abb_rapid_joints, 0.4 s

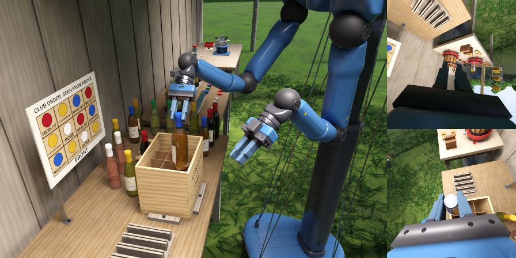R joints -24 34 87 32 -89 140, 609 146 473, 21 67 -71, 95 -30 0, 30. L joints 26 -11 142 0 -79 0, 444 391 453, 71 34 -62, -43 90 -1, 20. Torso joints 831. Base. Camera 623 1078 922, -6 -88 -47, -100 8 -2
T_ROB_R: MoveAbsJ [-23.7,34.5,87.2,32.1,-88.8,140.0], vmax, fine, tool0;
T_ROB_R: g_MoveTo 29.9;
T_ROB_L: MoveAbsJ [26.0,-11.4,142.3,0.4,-79.5,0.0], vmax, fine, tool0;
T_ROB_L: g_MoveTo 20.0;
Set_torso [831.4];
Set_base [0.0,0.0,0.0];

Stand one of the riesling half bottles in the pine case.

T_ROB_R: MoveAbsJ [-23.6,31.1,83.1,32.4,-82.5,135.9], vmax, fine, tool0;
T_ROB_R: g_MoveTo 17.5;
T_ROB_L: MoveAbsJ [26.1,-11.5,142.4,0.5,-79.4,-0.1], vmax, fine, tool0;
Set_base [-0.1,-0.2,0.0];
